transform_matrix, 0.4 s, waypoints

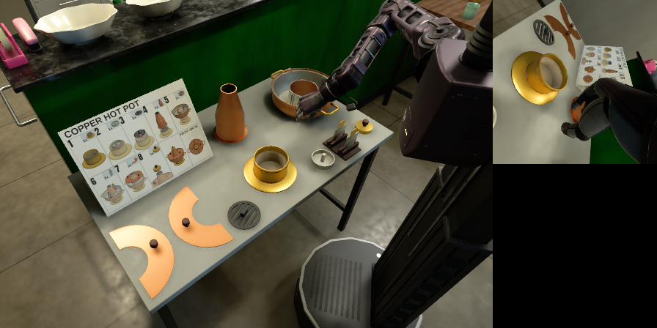R 364 -232 935, 22 -28 -93, 78 62 0, 15, tips 13 20 104, 13 59 105, 5 37 63, -8 34 56, -18 33 50. Base. Camera 328 667 1694, 17 -64 -75, -97 -26 0
matrix: -0.581 0.783 0.221 0.364 0.731 0.622 -0.280 -0.232 -0.357 -0.001 -0.934 0.935; gripper: 0.015; thumb: 0.013 0.020 0.104; index: 0.013 0.059 0.105; middle: 0.005 0.037 0.063; ring: -0.008 0.034 0.056; little: -0.018 0.033 0.050
base: 0.000 0.000 0.000

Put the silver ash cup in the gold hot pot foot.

matrix: -0.715 0.566 0.410 0.270 0.492 0.825 -0.279 -0.217 -0.496 0.002 -0.868 0.831; gripper: 0.017; thumb: 0.013 0.019 0.104; index: 0.012 0.060 0.105; ring: -0.008 0.034 0.055
